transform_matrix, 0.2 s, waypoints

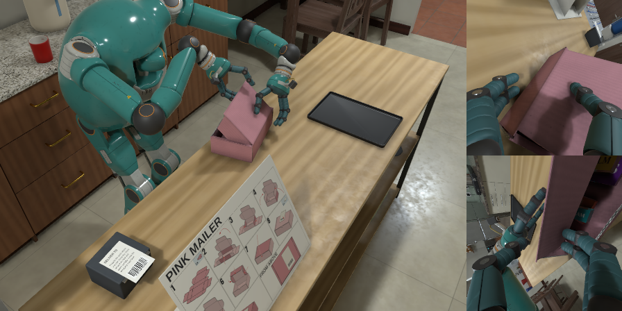R 491 61 154, 68 33 -65, -58 -29 -76, 56, tips 0 -37 145, 12 37 147, -12 35 146. L 597 48 86, 7 -79 -61, -60 -52 61, 81, tips 0 50 145, 12 -48 146, -12 -48 146. Base. Camera 1074 -1046 995, -36 64 -68, 87 49 0
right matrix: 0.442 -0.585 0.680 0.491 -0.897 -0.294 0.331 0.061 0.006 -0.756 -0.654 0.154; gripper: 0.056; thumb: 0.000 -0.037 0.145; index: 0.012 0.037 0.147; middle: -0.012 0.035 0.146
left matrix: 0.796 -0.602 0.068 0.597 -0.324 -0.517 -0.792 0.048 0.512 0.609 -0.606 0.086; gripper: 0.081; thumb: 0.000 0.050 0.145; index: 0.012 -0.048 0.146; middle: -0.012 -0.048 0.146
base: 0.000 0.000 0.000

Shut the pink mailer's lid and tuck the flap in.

right matrix: 0.450 -0.546 0.706 0.495 -0.893 -0.283 0.350 0.061 0.008 -0.788 -0.615 0.144; gripper: 0.055; index: 0.012 0.036 0.147; middle: -0.012 0.036 0.146
left matrix: 0.762 -0.644 0.065 0.597 -0.358 -0.503 -0.787 0.047 0.540 0.576 -0.614 0.082; gripper: 0.064; thumb: 0.000 0.047 0.145; index: 0.012 -0.044 0.146; middle: -0.012 -0.043 0.146
